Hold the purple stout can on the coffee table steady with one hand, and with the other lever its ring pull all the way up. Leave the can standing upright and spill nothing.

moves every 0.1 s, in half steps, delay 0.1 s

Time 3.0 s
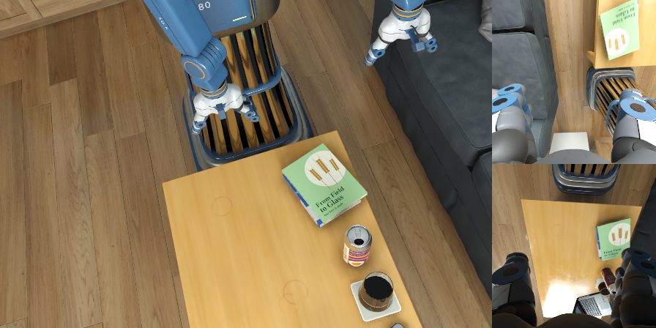C560 R451733411500600500597500525115t500428616i515570617m485570617e428607430 L554722442500600500403500475114t500572616i515429617m485429617e533599469

hold
R500498500
L500498500
Re498500502 Le498500502
Re497502503 Le497502505
Re495502503 Le495502507
Re493502504 Le495502507
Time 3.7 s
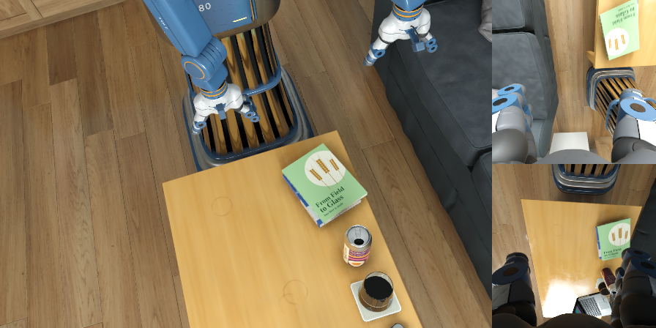C560 R451733411500600500597500525115t500428616i515570617m485570617e428607431 L554723441500600500403500475114t500572616i515429617m485429617e533599470

Re493502506 Le493504508
Re491504506 Le494504510
Re489504507 Le492504512
Re488504509 L498498502e492506512
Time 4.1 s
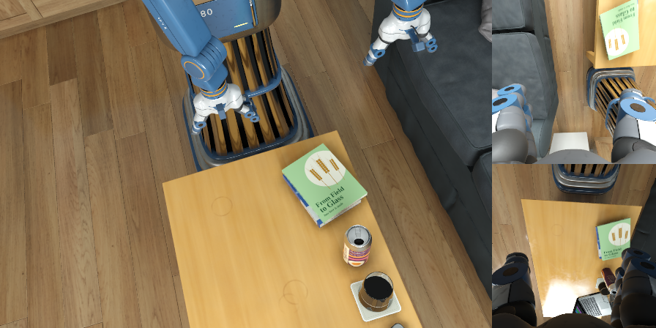C560 R451733411500600500597500525115t500428616i515570617m485570617e426608432 L555722441500600500403500475114t500572616i515429617m485429617e532600471

Re488506509 Le491508514
Re486506509 Le491510514
R500498502e484508512 Le489510515
Re484508512 L500498500e489512517
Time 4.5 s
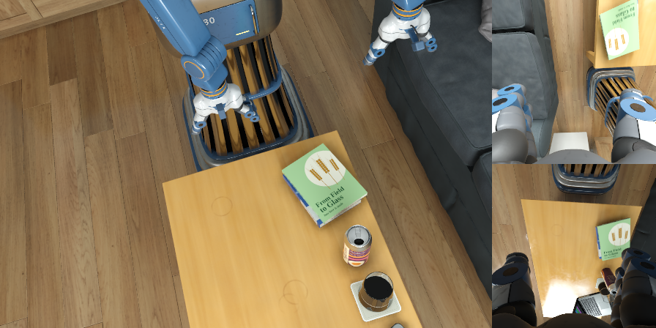C560 R451733411500600500597500525115t500428616i515570617m485570617e423610434 L554722442500600500403500475114t500572616i515429617m485429617e530602474

Re484510512 Le489512517
R500498500e484510512 Le489512517
Re484512512 Le489514517
Re485512514 Le490516519
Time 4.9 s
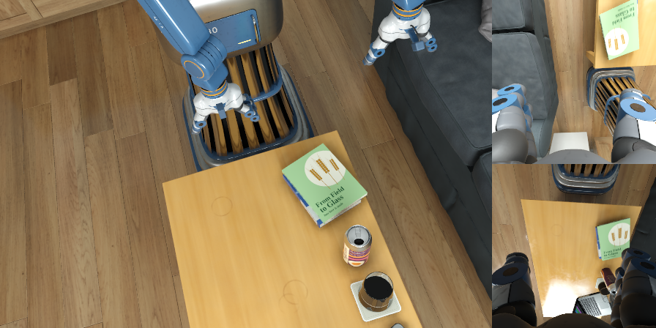C560 R451733411500600500597500525115t500428616i515570617m485570617e419613437 L554722442500600500403500475114t500572616i515429617m485429617e527606479

Re483514514 Le490516519
Re483514514 Le490518519
Re483516514 Le490518519
Re483516514 Le490520519
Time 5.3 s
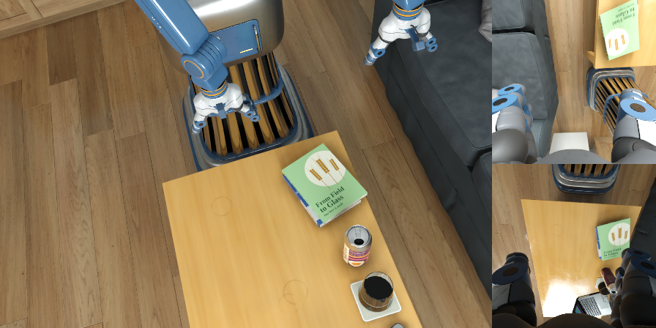C560 R451733411500600500597500525115t500428616i515570617m485570617e416615439 L554722442500600500403500475114t500572616i515429617m485429617e526608482

Re485518516 Le490520519
Re485518516 Le490522521
Re483520516 Le490522521
Re483520516 Le490524521
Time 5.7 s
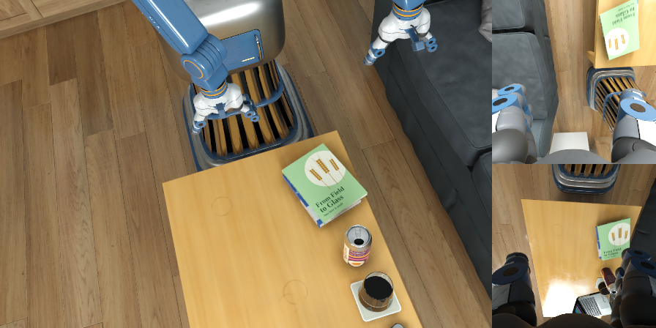C560 R451733411500600500597500525115t500428616i515570617m485570617e413619443 L554722442500600500403500475114t500572616i515429617m485429617e523613487

Re485522516 Le492524520
R500500500e485522516 L500500500e492524518
Re485522516 Le492526518
Re487522515 Le494524518
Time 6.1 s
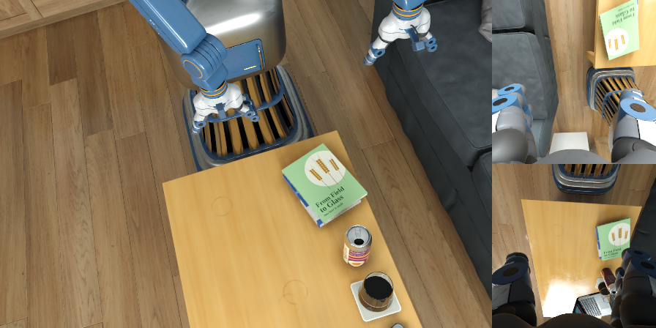C560 R451733411500600500597500525115t500428616i515570617m485570617e409625448 L554722442500600500403500475114t500572616i515429617m485429617e521620492

Re490518512 Le495520513
Re492514510 Le496516509
Re493512508 L500502500e498514509
R500502500e495512505 Le497512507
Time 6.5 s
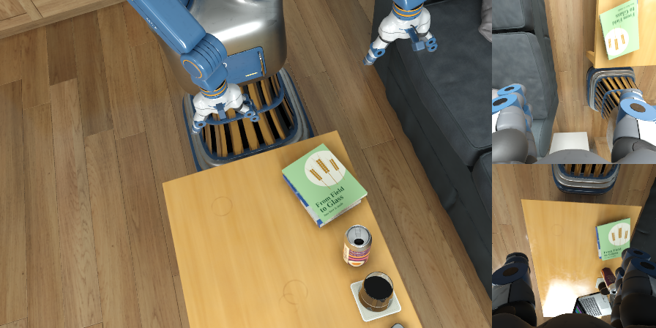C560 R451732411500600500597500525115t500428616i515570617m485570617e407628450 L554722442500600500403500475114t500572616i515429617m485429617e520623495

Re497510505
hold
hold
hold
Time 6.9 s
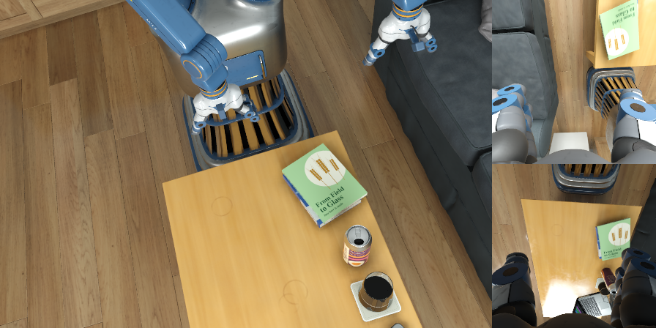C560 R451733411500600500597500525115t500428616i515570617m485570617e406630451 L554722441500600500403500475114t500572616i515429617m485429617e520625496

hold
L497506497498506498500t500498500i500503500m500503500
L495512489497514497500t500492500i500509500m500509500
L493518479495522495500t500488500i500512500m500512500
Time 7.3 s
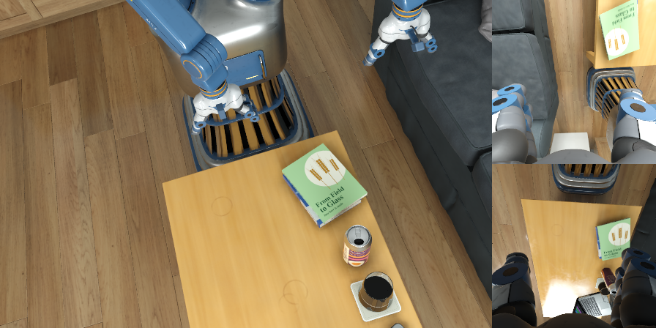C560 R451733411500600500597500525115t500428616i515570617m485570617e406629451 L554723441501600499402501478114t500571616i515431618m485431618e520625495

L491524469492530493500t500492501i500504501m500503501
L487532462490540490500t500492502i500505501m500505501
L486536454489546486500t500499499i500503499m500503499
L485540450488548484500t500498499i500502499m500502499
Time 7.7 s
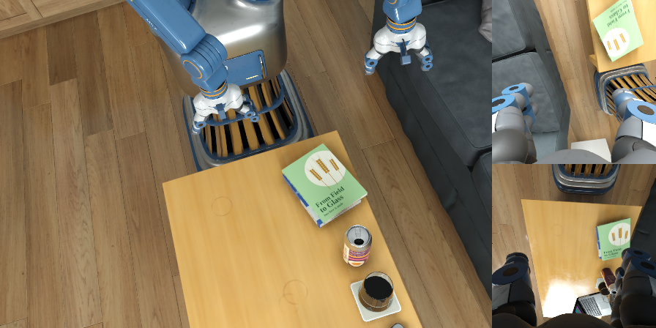C560 R451733411500600500597500525115t500428616i515570617m485570617e406630451 L552728435505600493400505500100t500561617i515439618m485438618e520627492

L485540450488550482500i500502499m500502499
L483540451488552482500t500496500i500503500m500503500
L483540451489550480500t500488501i500510501m500510501
L483540451490548475500t500499500i500501500m500501500
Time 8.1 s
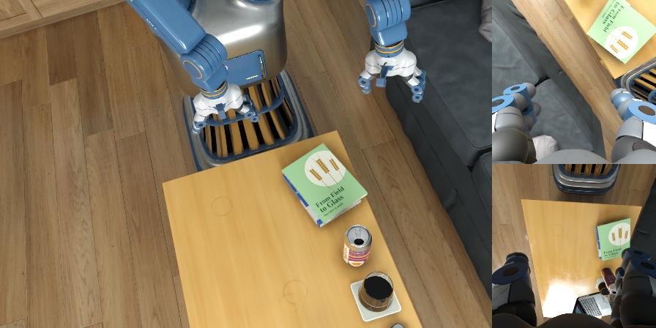C560 R451733411500600500597500525115t500428616i515570617m485570617e406629451 L548739422514597479411521540092t500557616i515443618m485443618e519632483

L481538451490548475500t500503499i500498499m500498499
L481538451492548473500i500496499m500496499
R500500502 L481540453492548471500
L481540453493546469500
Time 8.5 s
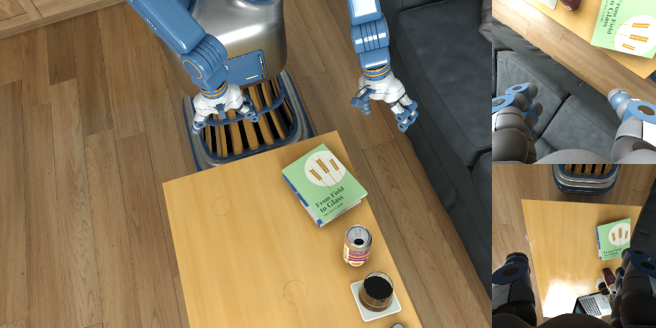C560 R451733411500600500597500525115t500428616i515570617m485570617e406629451 L545746412521592468434538565090t500557616i515444617m485444618e514636474

L481538453493542467500
L479534453495542466500
L480534455494542464500
L482534455494540462500
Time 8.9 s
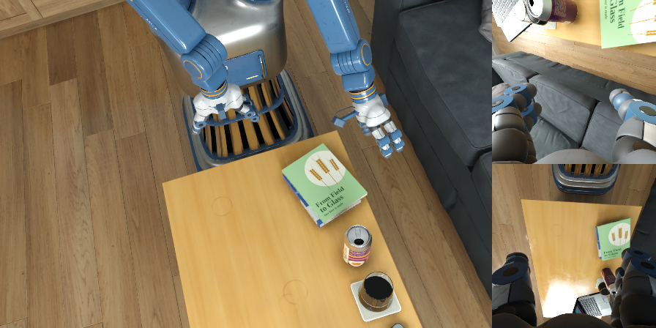C560 R451733411500600500597500525115t500428616i515570617m485570617e406629451 L540755402529584455471553580092t500558616i515443617m485443617e494646458

L480532455495538460500
L478532456495536458500
L478532458494536456500
L479532460496536456500
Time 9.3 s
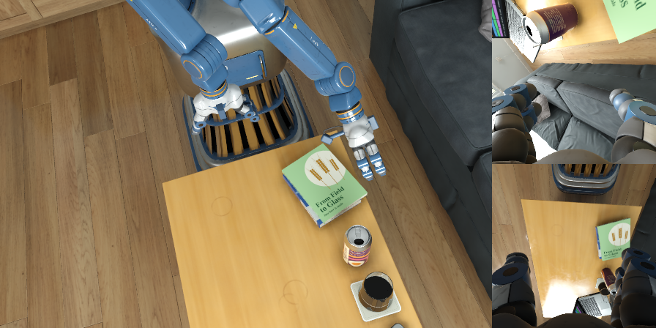C560 R451733411500600500597500525115t500428616i515570617m485570617e406629451 L535763392537572442512559580093t500558616i515443617m485443617e468667448

L477532462496534456500
L477532462494532454500
L477532462494530454500e450628523
L477530462494530454500e469606525
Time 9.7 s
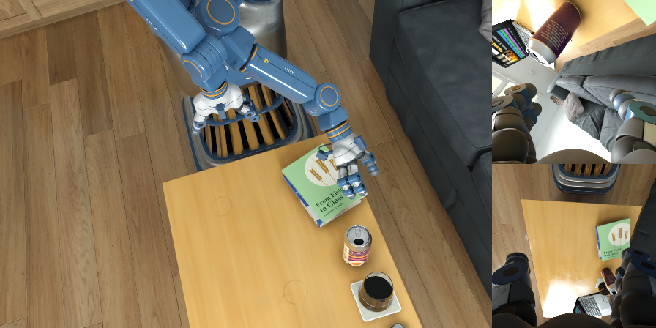C560 R451733411500600500597500525115t500428616i515570617m485570617e406629451 L530770383541556429552550569093t500558616i515443617m485443617e450696449

L476530464494528454500e483590524
L477528468494526454500e495578522
L479528470494526456500e512554510
L482524473493522461500e522530499
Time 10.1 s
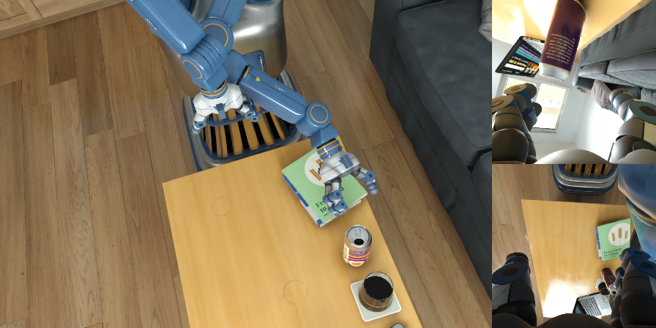C560 R451733411500600500597500525115t500428616i515570617m485570617e406630451 L524777374541538417580529553093t500558616i515443617m485443617e446716454

L485520477493518467500e527516494
L485516481496516472500e527512492
L488512484497514476500e525510492
L492508490496510482500e521508493
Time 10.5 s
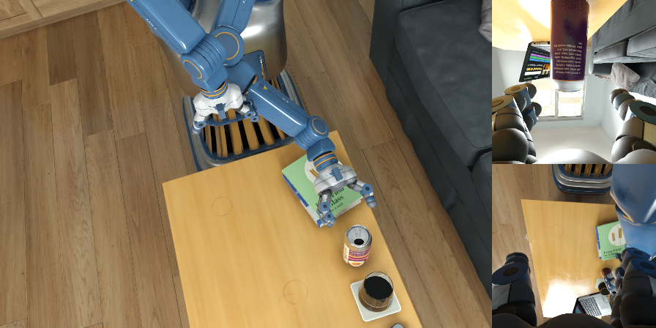C560 R451733411500600500597500525115t500428616i515570617m485570617e406630451 L520782369536524410592508539093t500558616i515443617m485443617e451721453

L494506493497506488500e514504497
hold
hold
hold
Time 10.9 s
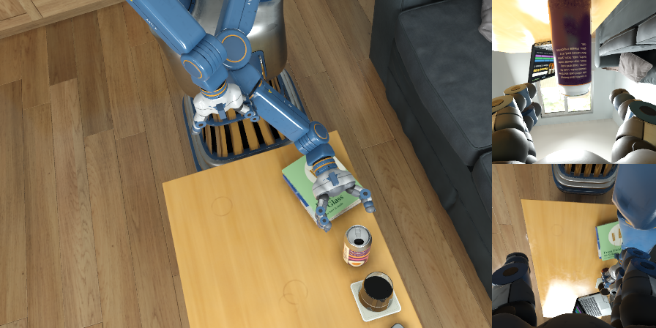C560 R451733411500600500597500525115t500428616i515570617m485570617e406630451 L519783367533519408594500534093t500558616i515443617m485443617e454722452

R500500498500502500500 L504504489t500494500i500505500m500505500e520496489
R503500495500504498500 L508512474e541492483
R507502492498506498500 L516516460i500505500m500505500e563494478
R506502490498508498500 L518518451t500495500i500506500m500505500e572498482
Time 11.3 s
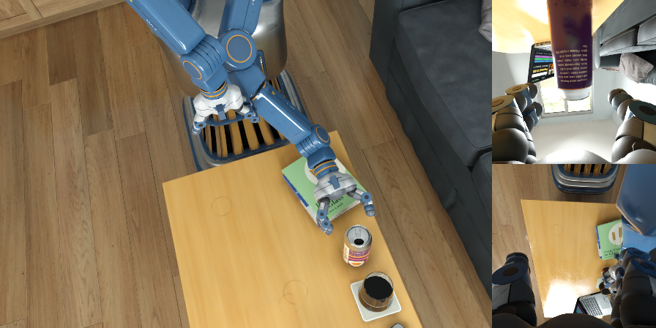C560 R451733410501600500597499524115t500428616i515570617m485570617e406630451 L520785364533519408594500534086t500555616i515446617m485446617e458721450

R508504490498512498500 L520518451t500494500i500505500m500505500e575510487
R510504488497512497500 L517518455i500506500m500505500e570518495
R509504486497512497500 L514514462500502500500t500495500i500505500m500505500e564518500
R507504486498512498500 L511512469t500495500i500505500m500505500e556520504
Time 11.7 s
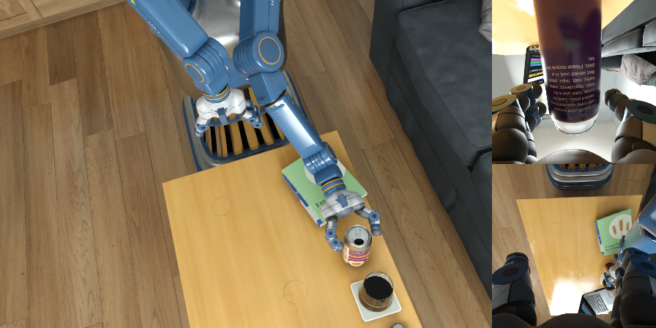C560 R453734408502600498599498516115t500428616i515570617m485570617e408631450 L524789353533519408594500534075t500549616i515452617m485451617e474723448

R510504488498512498500 L509508477t500495500i500505500m500505500e543516507
R509502486497512497500 L505504487t500495500i500505500m500505500e528512506
R509504486497512497500 L501502494t500495500i500505500m500505500
R510506488497514497500 Lt500495500i500505500m500505500
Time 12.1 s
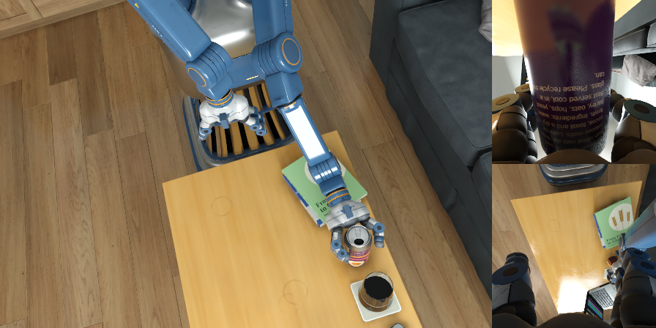C560 R455735404504600496600497507115t500428616i515570617m485570617e410632449 L526791348533519407594500533065t500544616i515457617m485456617e484727449

R510504488497514497500 Lt500495500i500505500m500505500
R509502486495512497500 Lt500495500i500505500m500505500
R509504486495512497500 Lt500495500i500505500m500505500
R510504488497512497500 Lt500495500i500505500m500505500
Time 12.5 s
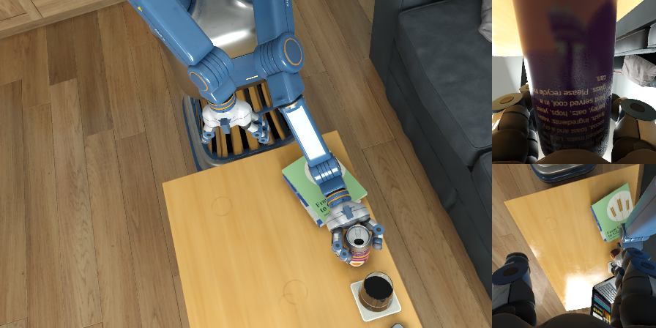C560 R457736401505600493600494496115t500428616i515570617m485570617e412633448 L526791348533519407594500533054t500538616i515462617m485461617e485727449

R508504488497512497500 Lt500495500i500505500m500505500
R509504486497512497500 Lt500501500i500505500m500505500
R509504486497512497500 Li500499500m500505500
R510504488498512498500 Lm500505500
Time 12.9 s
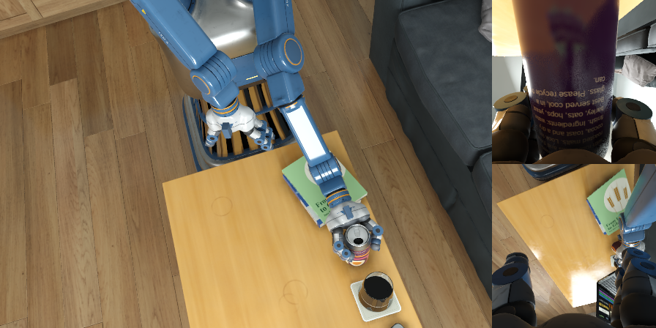C560 R459737398507599490599492487115t500428616i515570617m485570617e414634447 L526791348533519407594500533045t500534616i515467617m485466617e485727449

R510502488498512498500 Lm500505500
R508502488497510497500 Lm500505500
R506504490497508497500 Lm500505500
R505502493498508498500 Lm500505500
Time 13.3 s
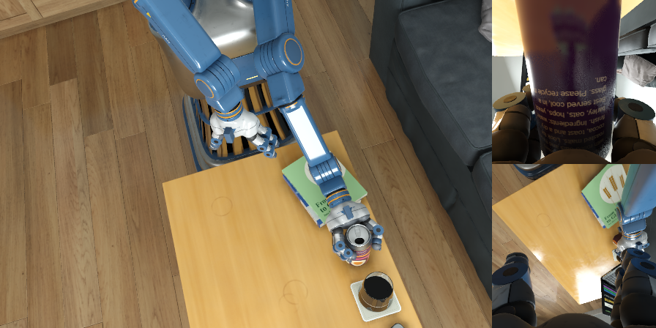C560 R461738395508599488597489479115t500428616i515570617m485570617e416636446 L526791348533519407594500533046t500537616i515465617m485472617e485727449

R505500495498506498500 Lm500505500
R503500495 Lt500497499i500503499m500502499
Lt500489497i500508498m500506497
Lt500483494i500513496m500511494
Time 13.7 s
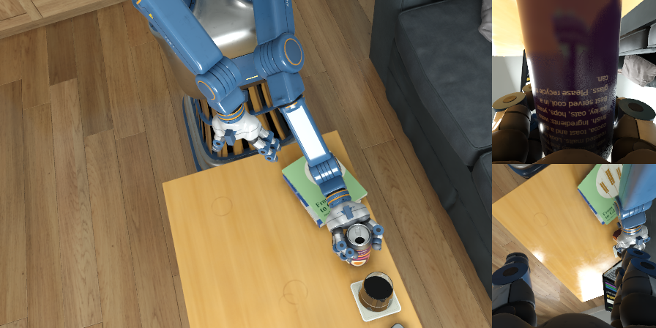C560 R462738393509599486596488475115t500428616i515570617m485570617e417636446 L526791348533519407594500533044t500537616i515465617m485475618e485727449

Lt500483494i500513496m500512494
Lt500485494i500513496m500513494
R500500500500502500500 L500498500m500512495
R503500497498506498500 L500494500
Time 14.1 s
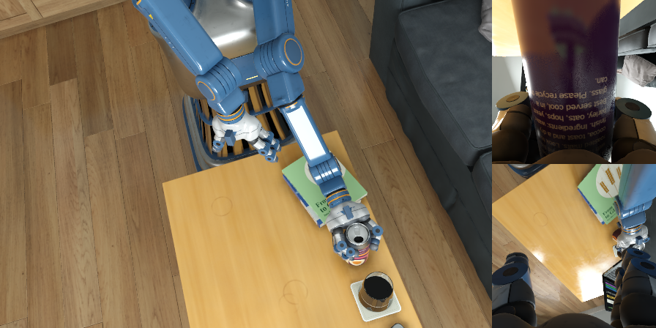C560 R462739393509599486596488475115t500428616i515570617m485570617e417636446 L526791348533519407594500533033t500531614i515470616m485479615e485727449

R507502492498508498500 L500488500
R511506483497514497500 L500478500e497472488
R515508476494520493500 L498472498e498464484
R520510471492526492500 L489476496500498500500
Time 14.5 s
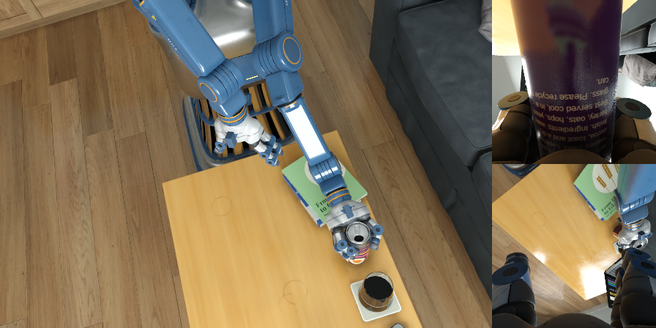C560 R464740390509598483593485466115t500428616i515570617m485570617e420638445 L526788348533519407594500533032t500530614i515471616m485480615e484722447

R523510466490532492500 L476482495500496500500
R525510464490532492500 L455486500500496500500
R525512464490532490500 L435488510500496500500
R523512464489532488500 L420490520500494500500
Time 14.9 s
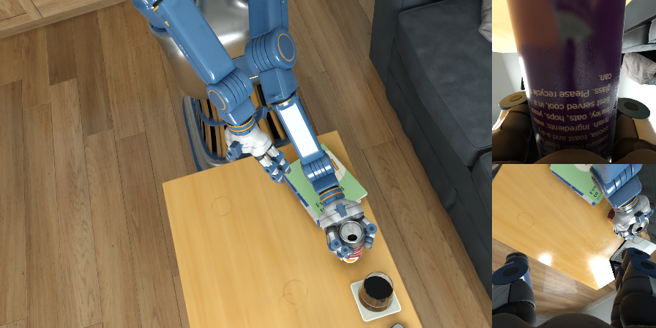C560 R468742384510596475583478449115t500428616i515570617m485570617e426641445 L520785347534519408594500535030t500529614i515473616m485480615e479718446

R525512464489530488500 L412494526500494500500t500486495i500511496
R527512463490530490500 L409500533500494500500
R525512464490530490500 L414504536500494500500
R525514466487530489500 L426506535500494500500
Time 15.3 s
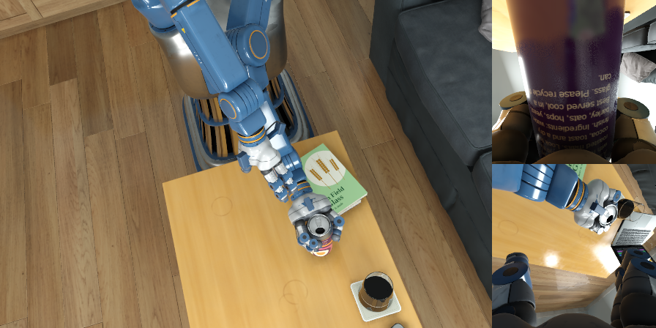C560 R474745375511593465566467433115t500428616i515570617m485570617e434647445 L501784353538519410592500539029t500529614i515473616m485480615e463712446

R523516466487530487500 L442510533500494500500
R526518468487530487500 L463512529
R524520468487530487500 L482512522500498500500
R524520472487526487500 L494514512
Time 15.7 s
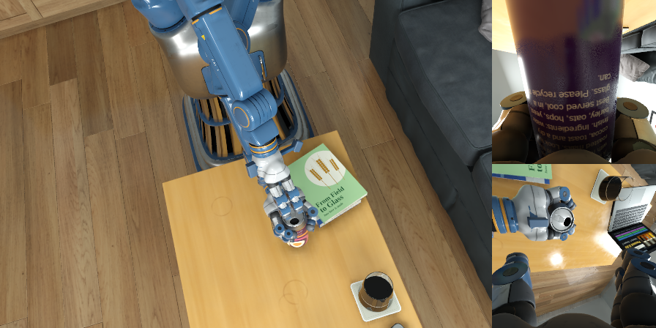C560 R479749367510588454545455423115t500428616i515570617m485570617e444654446 L488786361542519411591500542029t500529614i515473616m485480615e453711449

R521518475489522486500 L498518502
R518518480489520486500 L500516500
R517518484491518488500 L500512500
R514516489492516490500
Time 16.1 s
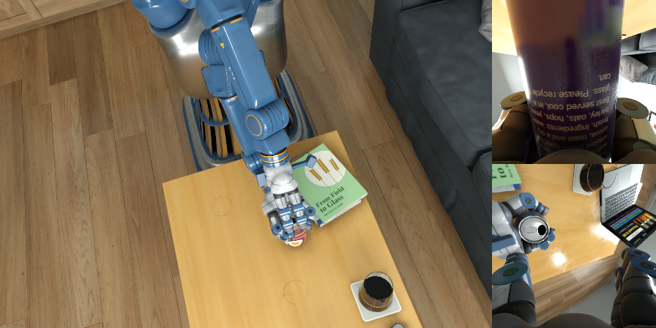C560 R484753361510583445525444421115t500428616i515570617m485570617e452663448 L488790362542519411590500543029t500529614i515473616m485480615e454714450

R510514490494512491500
R507510494496508493500
R503506495497504495500
R502504500498502498500
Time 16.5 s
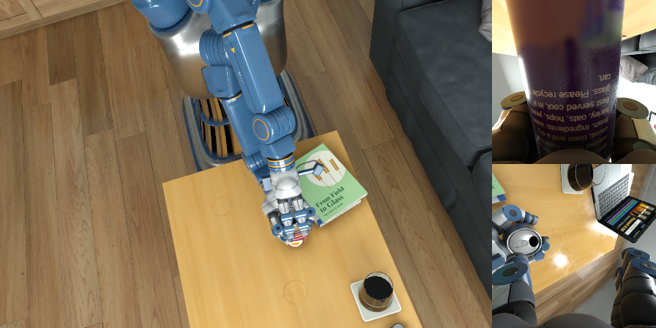C560 R486756359510580440514439422115t500428616i515570617m485570617e456668449 L488791362542519411590500543029t500529614i515474616m485480615e454715450

Li501511494m500510496
hold
hold
R500498500 L500502502
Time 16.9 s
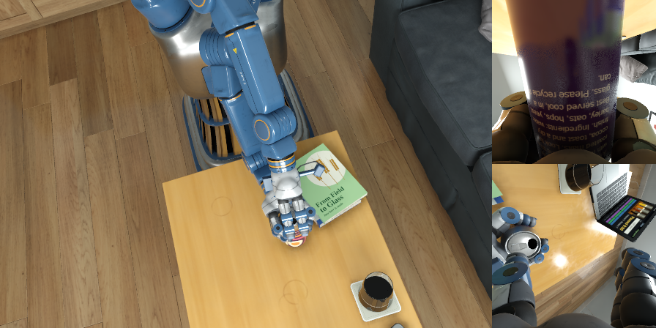C560 R487757359510579439512438422115t500428616i515570617m485570617e457669449 L488791362542519411590500543029t500529614i515474616m485480616e454715450

L500508502
L500512500
L500514502
L500516502
